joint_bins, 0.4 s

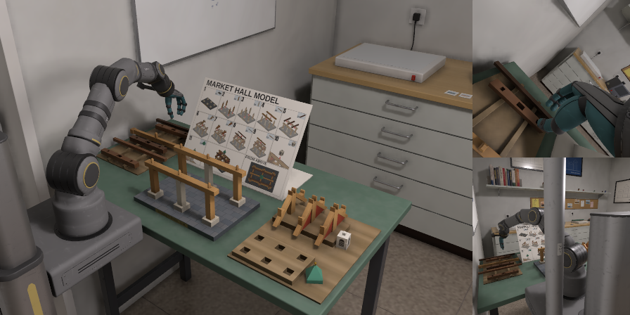R joints -19 45 8 64 -29 38 39, 638 219 112, 1 0 -100, 100 3 1, 26, tips 13 20 105, 17 59 106, 3 59 105. Torso joints 508. Base. Camera -498 -949 803, 69 54 -48, 61 -79 0

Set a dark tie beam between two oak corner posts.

120 157 126 99 128 130 132 83 128 128 128 128 128 128 128 128 128 128 128 128 128
